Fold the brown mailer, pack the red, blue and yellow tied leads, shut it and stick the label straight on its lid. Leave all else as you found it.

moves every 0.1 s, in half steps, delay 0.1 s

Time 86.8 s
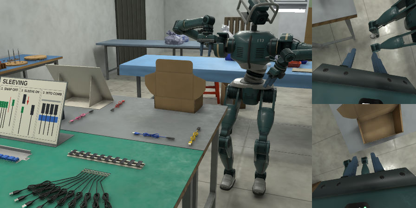C518 R574579739488597479412500548040e540539812 L661619698469588535576500565048e752570694

B507508493
B508511491
B509513489
B511514487
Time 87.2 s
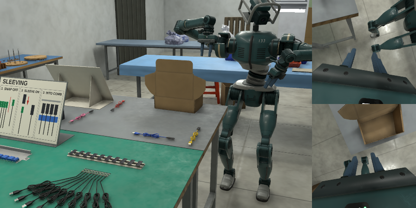C518 R575579737488597479413500550040e542539811 L661619693470588536577500564048e752570688

B513516485
B514518483
B516520482
B517522481
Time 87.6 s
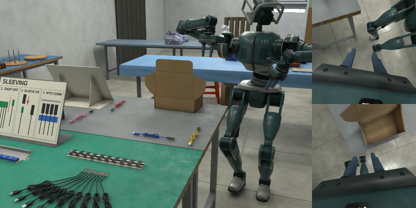C518 R576579733487597480416500554040e546539809 L660619685472588538580500560048e750570676

B519524479
B520525477
B521526475
B522528474
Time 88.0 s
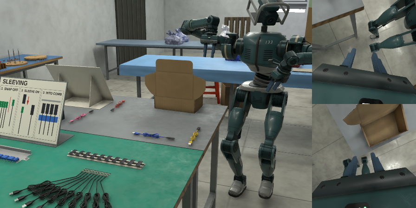C518 R577579726485597481420500560040e554539803 L658619672475588540584500554048e747570655

B524530473
B525531472
B526532470
B527533469
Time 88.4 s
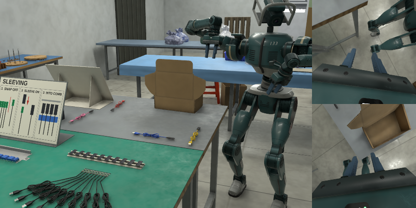C518 R579579719484597482425500566040e560539799 L655619659478588541588500547048e743570638

B528534468
B529536468
B529537467
B530537466
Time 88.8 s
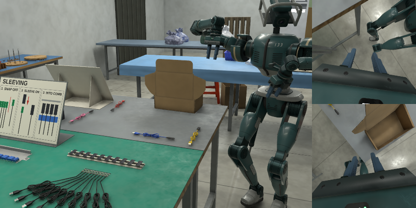C518 R579579710482597484432500573040e569539792 L649619643482588543592500538048e735570614

B530537465
B531538465
B531539465
B532539464
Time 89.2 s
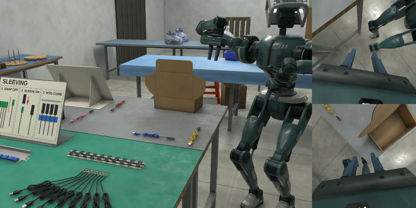C518 R579579700481597486440500580040e577539783 L641619627487588545596500528048e724570589

B532539463
B532539463
B532539464
B532539464
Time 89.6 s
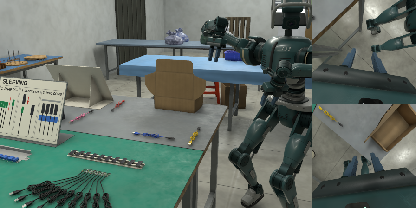C518 R577579689479597488451500587040e586539770 L630619608492588546599500516048e705570557

B532539465
B531539465
B531538465
B531538465
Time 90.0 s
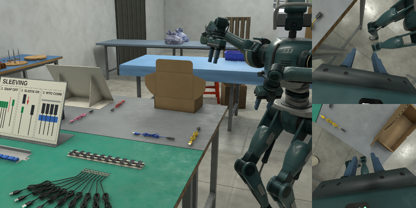C518 R575579680478597490459500591040e591539761 L620619595497588547600500507048e692570540

B530537466
B529536466
B528535467
B528534469
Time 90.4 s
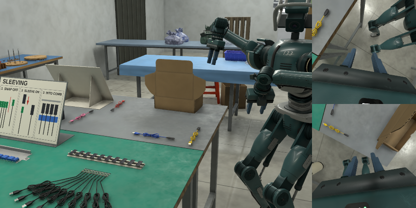C518 R571579672477597493469500595040e596539750 L607619582502588547600500496048e673570519

B527533470
B526533470
B525532471
L500500500 B524530473
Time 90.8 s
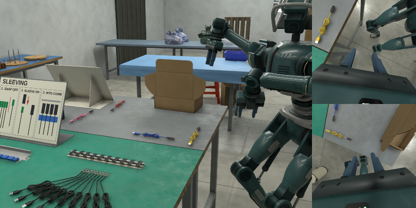C518 R568579664477597495478500597040e599539740 L595619571506588547599500487048e654570503

B523528474
B521526475
B520525477
B519524479
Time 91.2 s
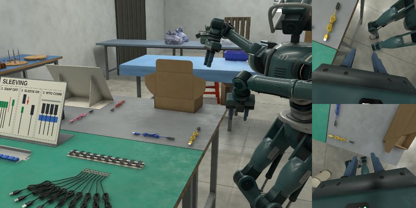C518 R563579657476597497486500599040e602539729 L582619563510588546598500478048e633570487

B517522480
B516520481
B514519483
B513517485
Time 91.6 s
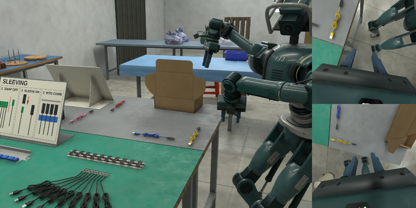C518 R561579654476597498491500600040e603539724 L575619558512588545596500473048e623570481

B512515487
B510512489
B508510490
B506508492
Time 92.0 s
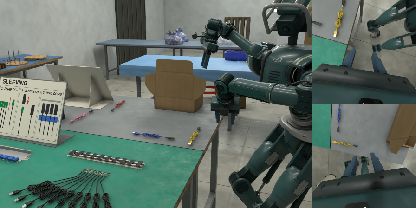C518 R558579651476597499495500600040e603539719 L569619554514588545595500470048e613570475

B505507494
B503505497
B502502498
hold
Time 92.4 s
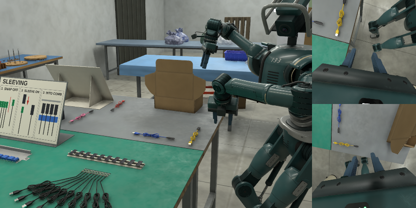C518 R557579649476597500497500600040e603539716 L566619553515588545595500468048e609570473

hold
hold
hold
L480508537
L462514575
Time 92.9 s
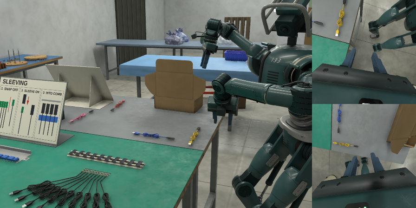C518 R557579650476597500497500600040e603539716 L566619553515588545595500468048e609570473

L454518590
L452516589
L453516587e429504570
L453516587e434500576
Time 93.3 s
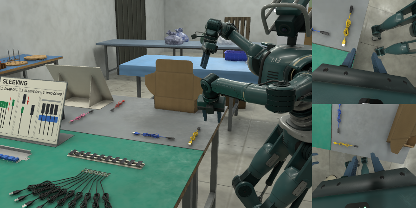C518 R557579650476597500497500600040e603539716 L556623574515588545595500468048e588571489

L453518587499502502500
L452516589
L453516587
L457516582
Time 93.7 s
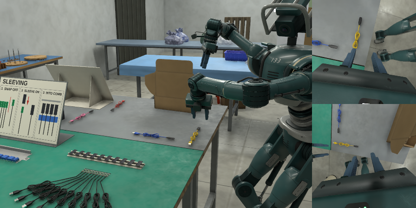C518 R557579650476597500497500600040e603539716 L547626590516588544594500467048e579572503

L472510552
L489502517
hold
hold
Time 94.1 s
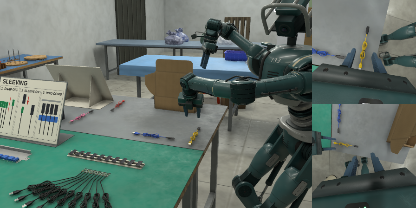C518 R557579650476597500497500600040e603539716 L541629602516588544594500467048e573574515

L500500500
hold
hold
L503534503
L506570507
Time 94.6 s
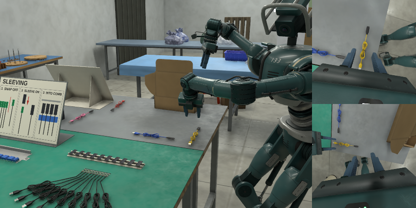C518 R557579650476597500497500600040e603539716 L541629602515588544594500467048e574574515

L507582509
L508576512
L508570512
L508562514500502500500
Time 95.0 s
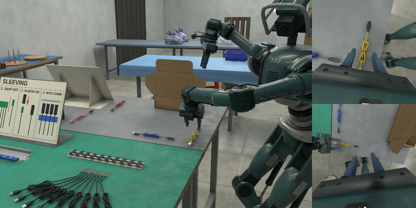C518 R557579650476597500497500600040e603539716 L543646604516588544594500467048e574584518

L507552515
L508544518e500518517
L505526510e498506512
hold
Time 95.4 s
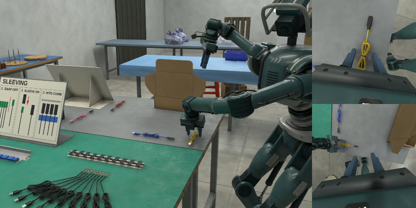C518 R557579650476597500497500600040e603539716 L544656607516588544594500466048e574588521

hold
L498500499499500502460
L500500500499500502460
L500500500500500500460
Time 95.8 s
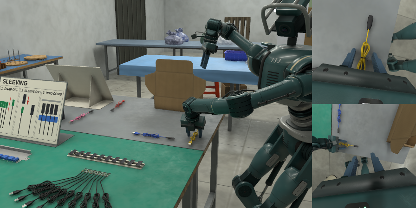C518 R557579650476597500497500600040e603539716 L545657607516588544594500466045e573588521

L498500499500500500464
L499500502
hold
hold
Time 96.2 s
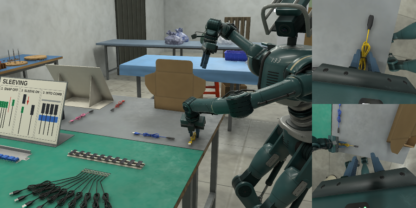C518 R557579650476597500497500600040e603539716 L544657607516588544594500466021e573588521

hold
L501470498
L503440492
L510432478
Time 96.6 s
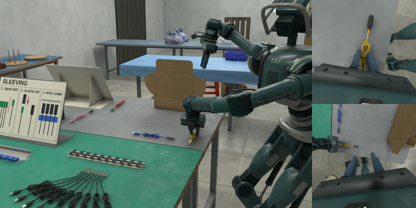C518 R557579650476597500497500600040e603539716 L545653607515588544594501466020e573587521

L520442463501500498500
L530452443
R498504493 L538460425
R484524462501506503500 L546466410
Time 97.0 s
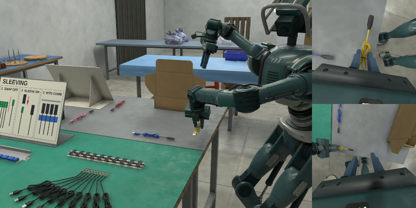C518 R557580650476597499497500600040e603539716 L549641597515588544594501466020e576580510

R469544429502510507500 L548468405
R460556411501512509500 L547470400
R461556409501514509500 L549470401e571480417
R460556411501514509500 L549470403e577478424
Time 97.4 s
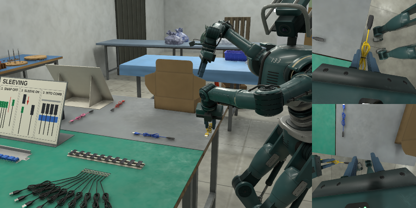C518 R550591632471596503506499600040e589534702 L561633574515588544594501467020e592575486

R458556412501512509500 L549472401e586482427
R452556421501512509500 L549472401
R445554431501512509508 L549470401
R433554450498512510500e459516427 L547468400
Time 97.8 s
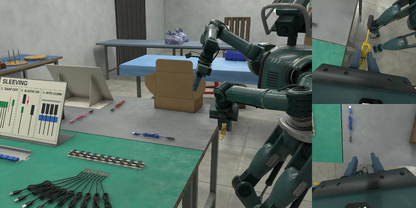C518 R541601616467594507514498599040e579533687 L570627555515588544594501466020e607572474

R421556465498514510500 L547470400
R410556479501514509500 L549470401
R402556489501512509500 L545474408
R400554495500512511500 L528484442501500498500
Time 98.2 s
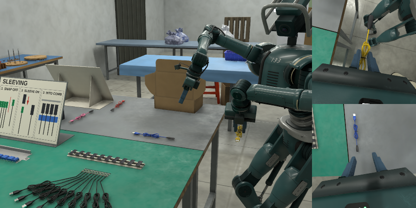C518 R524614609462592511523498597048e570539672 L581620534515588544594501466020e630571465

R397556496500514511500
R397556496501512509500
R405552497501512509500
R441532499
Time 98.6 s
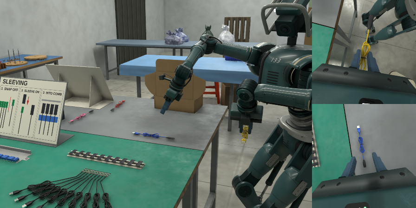C518 R503626608458589515532499595048e564551662 L583619529516588544594500466020e638571464

hold
hold
hold
hold
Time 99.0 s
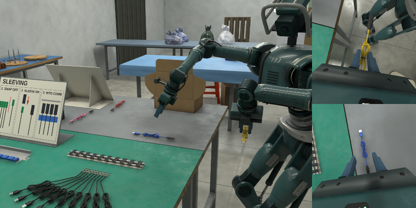C518 R498628608456588516534500594048e563555658 L583619529516588544594500466020e638571464

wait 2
R494534500
R488570498
R487584500500502500500e493544474
R487576501e494542475
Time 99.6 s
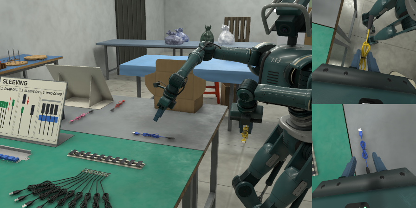C518 R496638608456588516534500594048e561562654 L583619529516588544594500466020e638571464

R487570500e496548477
R484562503
R482552504
R483542506
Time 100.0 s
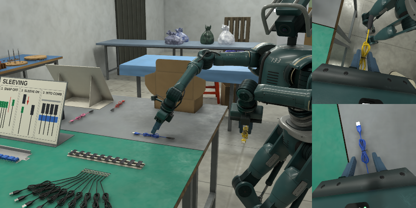C518 R493651608456588516535500594048e561570651 L583619529516588544594500466020e638571464

R490526505
hold
hold
R500498500500500500460
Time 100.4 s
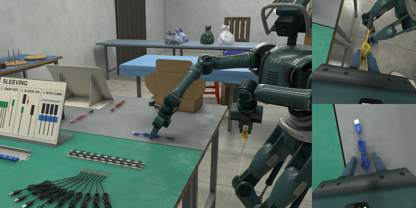C518 R491657609456588516535500594048e561575649 L583619529516588544594500466020e638571464

R500500500500500500460
R500500500500500500460
R500500500500500500463
hold
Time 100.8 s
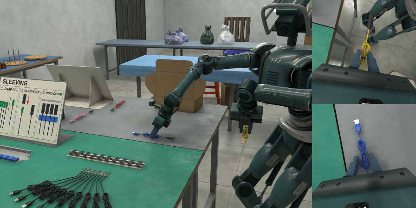C518 R491657609456588516535500594028e561575649 L583619529516588544594500466020e638571464

hold
hold
hold
R501468498 L506498502497480486500
R501436498500498500500 L511498504496460471500
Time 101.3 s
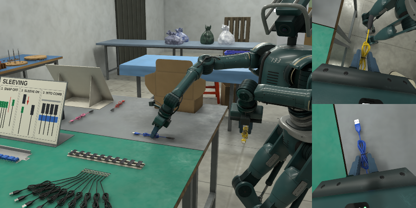C518 R491655609456588516535500594021e561573650 L584619529517588545596496472020e638571464

R498416499502490501500 L513498505496452464500
R498414499506480502500 L513498505495456466500
R499408497507468505500 L508498503497474480500
R499400497507460505500
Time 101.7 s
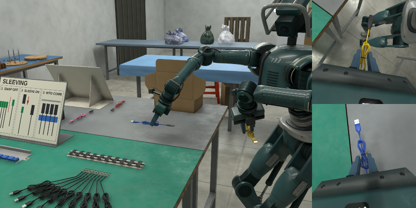C518 R491636608452587512520498598021e562561656 L586619530522585548597474501020e638571464

R499394497508452507500
R501394496510448508500e519438547 L499500502500500500500
R511402500510446508500e522442551
R524410505511446506500
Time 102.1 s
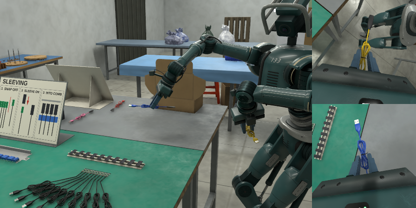C518 R491616608446584501488491599021e564551664 L586619530522585548596474502020e637571464

R545424512511446506500
R561436518510446508500
R578446525510444508500
R591458531511444506500
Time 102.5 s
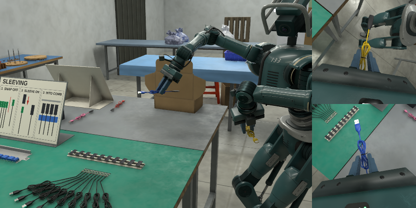C518 R502599611444581484450482585021e571541680 L586619530522585548596474502020e637571464

R596462533511446506500e559488590
R597462532511446506500e563494585
R597462532511446506500e563506579
R598464534511446506500e564516575
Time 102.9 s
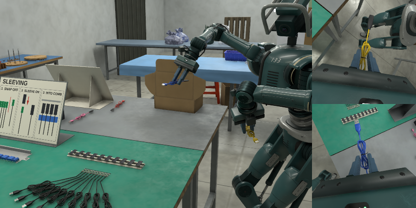C518 R523590618449580468422472556021e584539700 L586619530522585548596474502020e637571464

R598464534511444506500e564522568
R599462532511444506500e563524561
R601462533511444504500
R593466532511450504500
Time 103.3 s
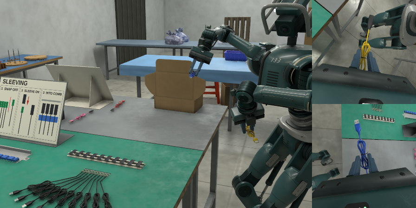C518 R547581626462581455408464512021e601544718 L586618530522585548596474502020e637571464

R558480521508468503500
hold
R500502500501498498500
hold
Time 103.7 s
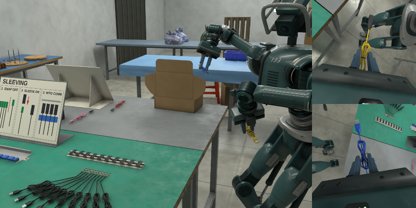C518 R555578629468582452408462498021e606547721 L586619530522585548596474502020e637571464

hold
R500500500
hold
B500499500
B499498502
B497496504
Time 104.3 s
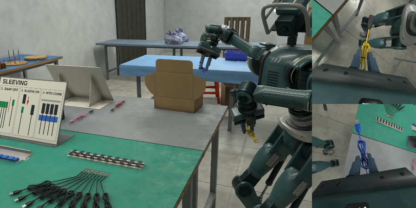C518 R555578629468582452407462498021e605547721 L586619530522585548596474502020e637571464

B495494506
B494491508
B493489510
B491487512
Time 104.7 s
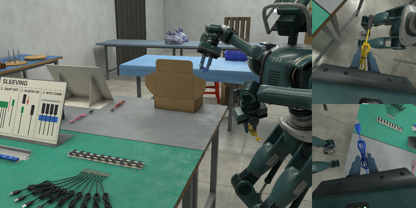C518 R556578630469582452407462496021e605547723 L589619532521585548596474504020e641571466

B490485513
B488483515
B487480517
B486478520
